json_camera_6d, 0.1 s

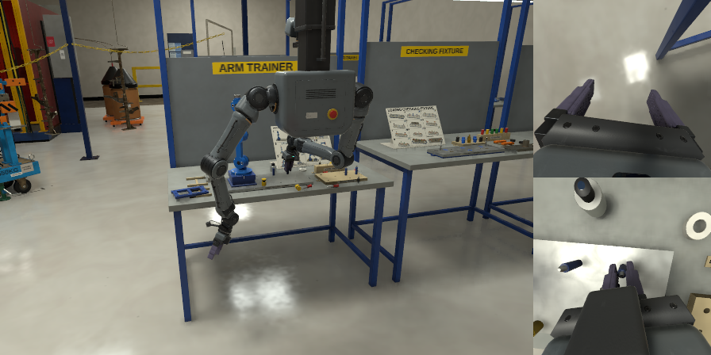R 132 -54 2243, -14 81 57, 87 -18 47, 17. L -269 391 1844, -41 91 9, 16 -3 99, 94. Base. Camera 1456, -2 -95 -31
{"right": {"position": [0.132, -0.054, 2.243], "rotation": [-0.480, -0.561, 0.675, 0.865, -0.177, 0.469], "gripper": 0.017}, "left": {"position": [-0.269, 0.391, 1.844], "rotation": [-0.897, -0.420, 0.135, 0.161, -0.026, 0.987], "gripper": 0.094}, "base": [0.000, 0.000, 0.000]}

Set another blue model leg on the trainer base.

{"right": {"position": [0.133, -0.052, 2.243], "rotation": [-0.480, -0.556, 0.678, 0.865, -0.172, 0.471], "gripper": 0.031}, "left": {"position": [-0.268, 0.391, 1.843], "rotation": [-0.897, -0.420, 0.135, 0.161, -0.026, 0.987], "gripper": 0.094}, "base": [0.000, 0.000, 0.000]}
